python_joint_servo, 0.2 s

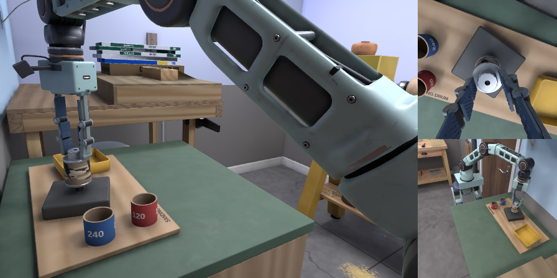R joints -21 48 -9 47 7 85 68, 641 192 150, -1 0 -100, 81 59 -1, 41. Torso joints 299. Base. Camera 13 257 347, 80 -53 -28, -54 -84 5
arm.servo_j([-0.368, 0.845, -0.154, 0.821, 0.115, 1.488, 1.195])
arm.gripper.move(0.041)
torso.move(0.299)
base.move(0.000, 0.000, 0.000)

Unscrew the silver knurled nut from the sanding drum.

arm.servo_j([-0.405, 0.848, -0.245, 0.824, 0.187, 1.491, 1.688])
